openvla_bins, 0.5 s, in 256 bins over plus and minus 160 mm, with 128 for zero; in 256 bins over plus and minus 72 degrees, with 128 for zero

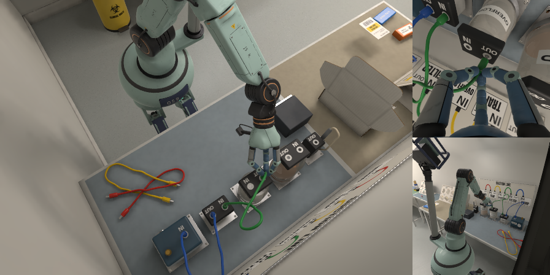R 183 102 829, 12 92 38, 96 -21 21, 4, tips 0 -13 146, 8 6 144, -6 4 147. Base. Camera 991, -2 -41 -91

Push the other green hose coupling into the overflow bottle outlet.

128 130 132 128 128 128 0 128 128 128 128 128 128 128 128 128 128 128 128
